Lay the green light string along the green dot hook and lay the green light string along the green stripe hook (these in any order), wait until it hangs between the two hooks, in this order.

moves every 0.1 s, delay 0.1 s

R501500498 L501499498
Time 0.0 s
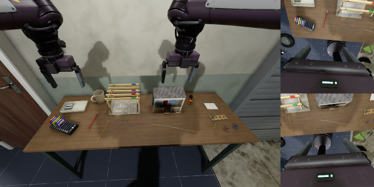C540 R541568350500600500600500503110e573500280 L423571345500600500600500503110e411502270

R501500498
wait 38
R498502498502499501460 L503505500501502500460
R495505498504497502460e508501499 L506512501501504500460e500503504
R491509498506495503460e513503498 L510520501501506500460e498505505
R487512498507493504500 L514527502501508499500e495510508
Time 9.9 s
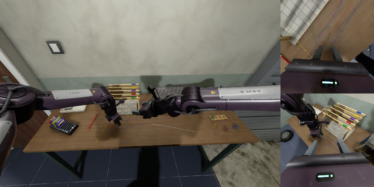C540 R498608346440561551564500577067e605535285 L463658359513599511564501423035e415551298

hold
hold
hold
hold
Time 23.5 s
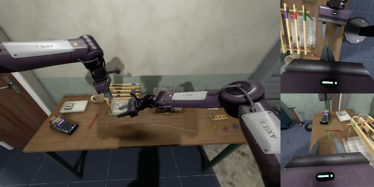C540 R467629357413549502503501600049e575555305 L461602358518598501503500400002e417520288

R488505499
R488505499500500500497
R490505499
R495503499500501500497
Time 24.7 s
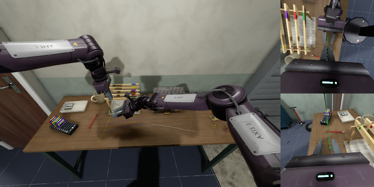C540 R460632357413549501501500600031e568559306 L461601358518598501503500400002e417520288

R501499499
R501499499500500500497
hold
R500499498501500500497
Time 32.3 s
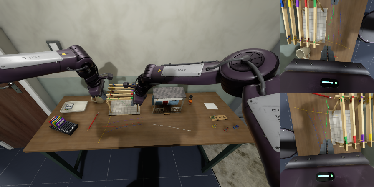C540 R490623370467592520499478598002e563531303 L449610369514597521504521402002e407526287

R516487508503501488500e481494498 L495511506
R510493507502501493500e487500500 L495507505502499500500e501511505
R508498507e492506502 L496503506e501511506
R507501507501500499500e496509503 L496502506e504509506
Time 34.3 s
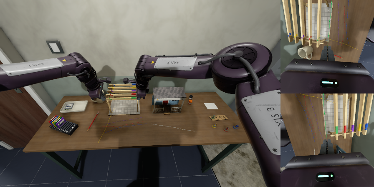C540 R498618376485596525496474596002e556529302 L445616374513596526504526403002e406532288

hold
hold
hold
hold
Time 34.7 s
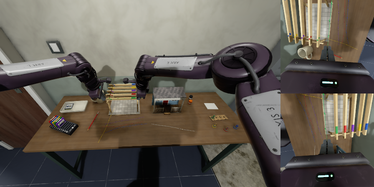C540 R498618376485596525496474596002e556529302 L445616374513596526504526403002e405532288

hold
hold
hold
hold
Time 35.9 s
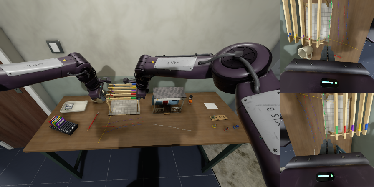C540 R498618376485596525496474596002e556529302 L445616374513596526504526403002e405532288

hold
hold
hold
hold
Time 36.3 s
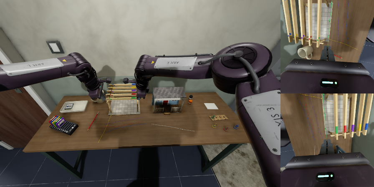C540 R498618376485596525496474596002e556529302 L445616374513596526504526403002e405532288

hold
hold
hold
hold
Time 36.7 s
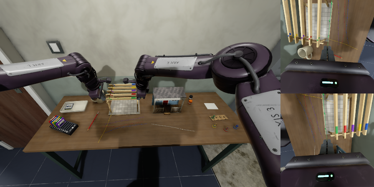C540 R498618376485596525496474596002e556529302 L445616374513596526504526403002e405532288

hold
hold
hold
hold
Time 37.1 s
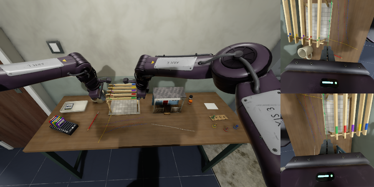C540 R498618376485596525496474596002e556529302 L445616374513596526504526403002e405532288

hold
hold
hold
hold
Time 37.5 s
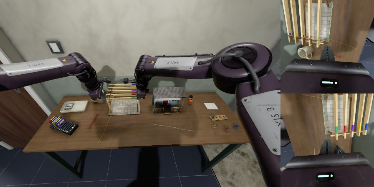C540 R498618376485596525496474596002e556529302 L445616374513596526504526403002e405532288

hold
hold
hold
hold
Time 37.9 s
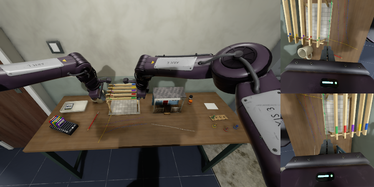C540 R498618376485596525496474596002e556529302 L445616374513596526504526403002e405532288

hold
hold
hold
hold
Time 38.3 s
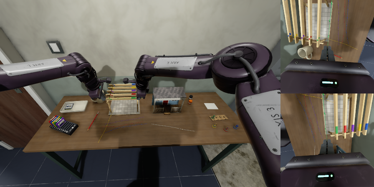C540 R498618376485596525496474596002e556529302 L445616374513596526504526403002e405532288

hold
hold
hold
hold
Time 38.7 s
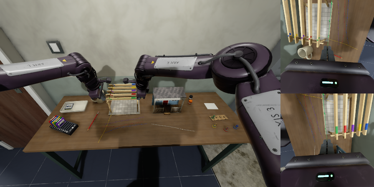C540 R498618376485596525496474596002e556529302 L445616374513596526504526403002e405532288

hold
hold
hold
hold
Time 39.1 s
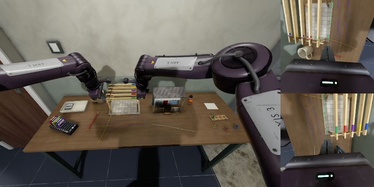C540 R498618376485596525496474596002e556529302 L445616374513596526504526403002e405532288

hold
hold
R498504506500501498500 L503504506500500502500
R495509514500501497500 L505508514500500504500
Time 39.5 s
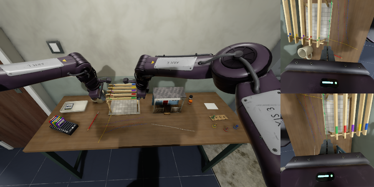C540 R498618376485596525496474596002e556529302 L445616374513596526504526403002e405532288

R492511517500501496500e464527505 L506511518500500505500
R493511517500502495500e462530502 L505512518500499505500
R495510512500502496500e463527499 L505510514500499504500
R497506508501501496500 L504507509500499504500
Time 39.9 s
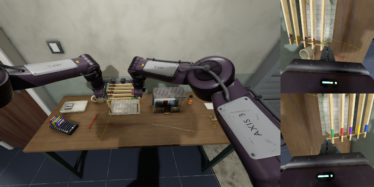C540 R495623384492597525497475597002e543538304 L447621382507596526503526403002e416534295

R499504505501501496500 L503506506501499504500e519514511
R499504503501501497500 L504507504501499504500e517516510
R499506502501501498500 L502508503500499503500
R500506501 L502506502500500502500
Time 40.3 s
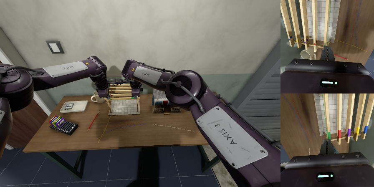C540 R493626388497597525497475597002e531546302 L448625386501597526503526403002e422539298

R501503499500500499500 L501503500
hold
L501499498
hold
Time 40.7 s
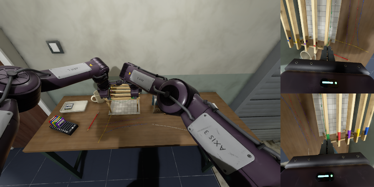C540 R493627389499597525497475597002e527550300 L448627386499597526502526403002e424540299

hold
hold
R504500496
R505499494
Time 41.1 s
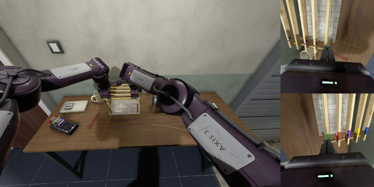C540 R493627389499597525497475597002e527550301 L448627387499597526502526403002e425540299

hold
hold
hold
hold
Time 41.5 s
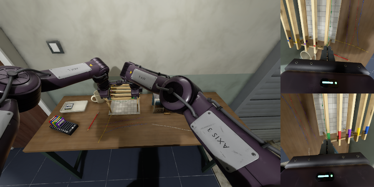C540 R493627388499597526497474597002e529548301 L448627387499597526502526403002e425540299

hold
hold
hold
hold
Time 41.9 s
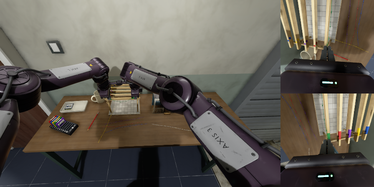C540 R493627388499597525497475597002e529548301 L448627387499597526502526403002e425540299

hold
hold
hold
hold
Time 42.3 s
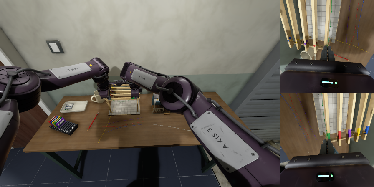C540 R493627388499597525497475597002e529548301 L448627387499597526502526403002e425540299

hold
hold
hold
R503500496 L499499497
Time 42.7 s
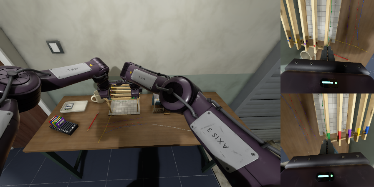C540 R493627388499597525497475597002e529548301 L448627387499597526502526403002e425540299

R504500496501500501514 L498499497500499500512
R504499496501500501512 L498499498
R504499496500500500500
hold
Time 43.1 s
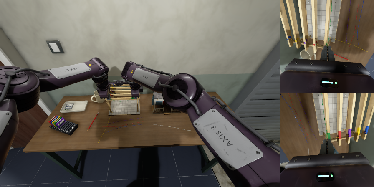C540 R494627388499596526497474596002e531547302 L448627386499597526503526403002e424540299

hold
hold
R502498496 L501498498
R502490495 L501489496
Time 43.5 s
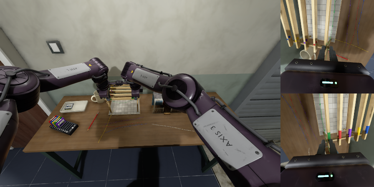C540 R494627388499597526497474597014e531547302 L447627386499597526503526403014e424540299

R504481492500500500531 L501480493500500500531
R508477485e518483503 L498476485
R512478477e530480505 L495477477
R515478471 L491478471
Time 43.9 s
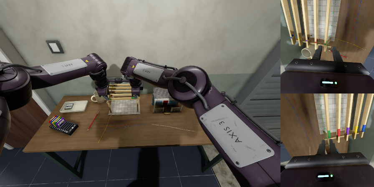C540 R495621385499597526497474596014e536541302 L447621383499597526503526403042e421536296

R515479468 L490479469
R512484473 L491484474
R508490482 L494490482
R505496491 L498496491
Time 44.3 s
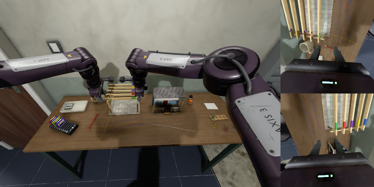C539 R500611377498596527495473596045e554529307 L443610374499596526505526404045e410528291

hold
L501499499
hold
hold
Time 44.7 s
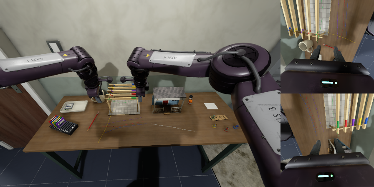C539 R502610375499597526495474596045e557528306 L442610372499597526505526403045e408528289

hold
R500499499
R499499500 L500499498
hold
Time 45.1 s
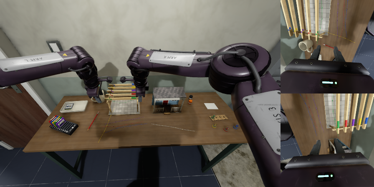C539 R501610375499597526495474596045e556528306 L442609372499597526505526404045e408528289

hold
R501499498
hold
hold
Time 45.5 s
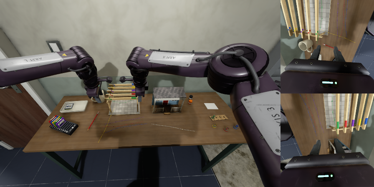C539 R501610375499597526495474596045e556528306 L442609372499597526505526403045e408528289

hold
hold
hold
hold
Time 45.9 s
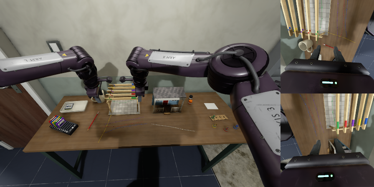C539 R501610375499597526495474596045e556528306 L442609372499597526505526403045e408528289

hold
hold
hold
hold
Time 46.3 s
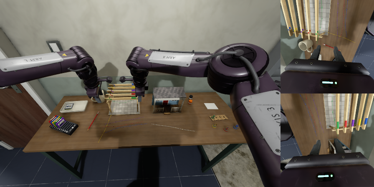C539 R501610375499597526495474596045e556528306 L442609372499597526505526403045e408528289

hold
hold
hold
hold
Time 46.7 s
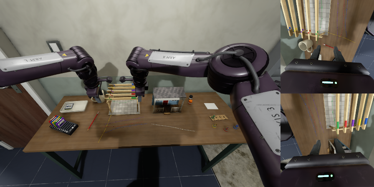C539 R501610375499597526495474596045e556528306 L442609372499597526505526403045e408528289

hold
hold
hold
hold
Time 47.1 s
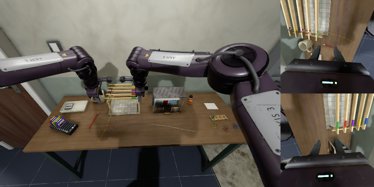C539 R501610375499597526495474596045e556528306 L442609372499597526505526403045e408528289

hold
hold
hold
hold
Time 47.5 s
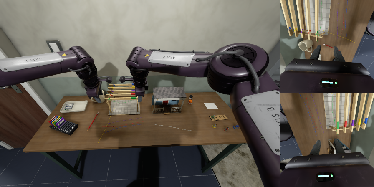C539 R501610375499597526495474596045e556528306 L442609372499597526505526403045e408528289

hold
hold
hold
hold
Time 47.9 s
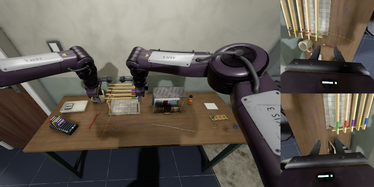C539 R501610375499597526495474596045e556528306 L442609372499597526505526403045e408528289

hold
hold
hold
hold
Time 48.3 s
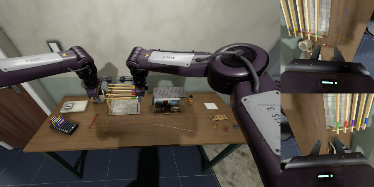C539 R501610375499597526495474596045e556528306 L442609372499597526505526403045e408528289

hold
hold
hold
hold
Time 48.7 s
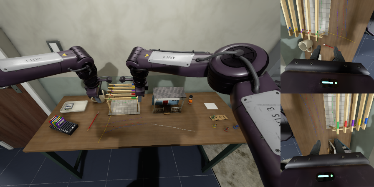C539 R501610375499597526495474596045e556528306 L442609372499597526505526403045e408528289

hold
hold
hold
hold
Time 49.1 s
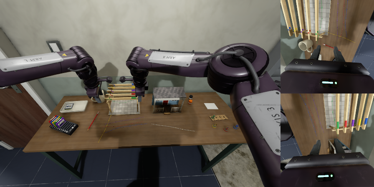C539 R501610375499597526495474596045e556528306 L442609372499597526505526403045e408528289

hold
hold
hold
hold
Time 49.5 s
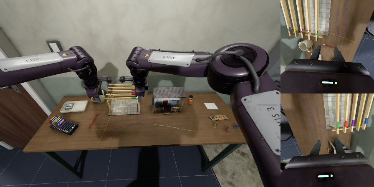C539 R501610375499597526495474596045e556528306 L442609372499597526505526403045e408528289

hold
hold
hold
hold
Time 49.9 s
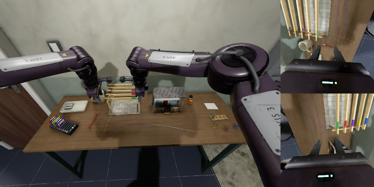C539 R501610375499597526495474596045e556528306 L442609372499597526505526403045e408528289

hold
hold
hold
hold
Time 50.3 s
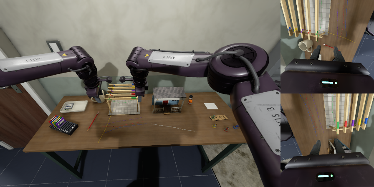C539 R501610375499597526495474596045e556528306 L442609372499597526505526403045e408528289

hold
hold
hold
hold
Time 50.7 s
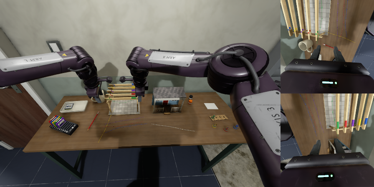C539 R501610375499597526495474596045e556528306 L442609372499597526505526403045e408528289

hold
hold
hold
hold
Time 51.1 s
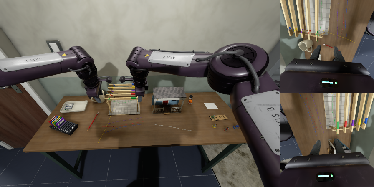C539 R501610375499597526495474596045e556528306 L442609372499597526505526403045e408528289

hold
hold
hold
hold
